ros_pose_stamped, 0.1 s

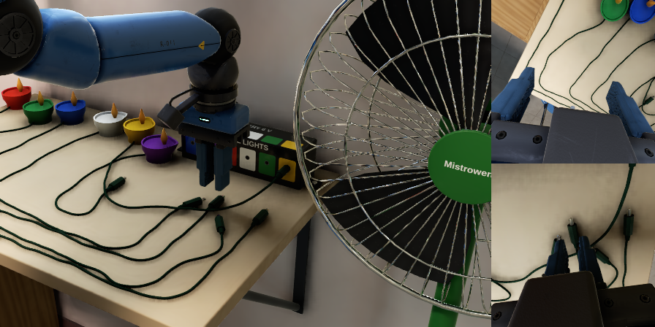R 374 -428 52, 0 0 -100, -40 -92 0, 17. L 569 41 228, 0 0 -100, 0 -100 0, 94. Base. Camera -432 -538 505, 88 7 -46, 9 -100 2
right_pose: {position: {x: 0.3741, y: -0.4284, z: 0.0523}, orientation: {x: 0.979, y: -0.205, z: 0.001, w: 0.002}}
right_gripper: {position: 0.0171}
left_pose: {position: {x: 0.5688, y: 0.0413, z: 0.2282}, orientation: {x: 1.000, y: 0.001, z: 0.000, w: 0.000}}
left_gripper: {position: 0.0940}
base: {forward: 0.0000, left: 0.0000, turn_left: 0.000}

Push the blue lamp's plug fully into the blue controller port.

right_pose: {position: {x: 0.3736, y: -0.4288, z: 0.0429}, orientation: {x: 0.979, y: -0.205, z: 0.001, w: 0.001}}
left_pose: {position: {x: 0.5689, y: 0.0413, z: 0.2280}, orientation: {x: 1.000, y: 0.001, z: 0.000, w: 0.000}}
base: {forward: 0.0001, left: 0.0000, turn_left: 0.000}
